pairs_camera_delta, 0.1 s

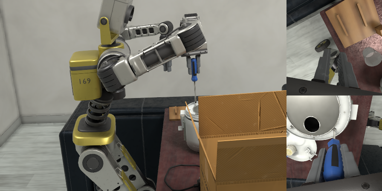R 213 -103 1732, 10 94 34, -98 16 -15, 24. L 122 -134 2087, 6 94 33, 71 19 -67, 15. Base. Camera 817, -7 -94 -33

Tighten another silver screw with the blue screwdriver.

R: position x=-1 y=+4 z=+3 rotation rx=+1.7 ry=+25.0 rz=+9.3 grip=-24 | L: position x=+0 y=+0 z=+0
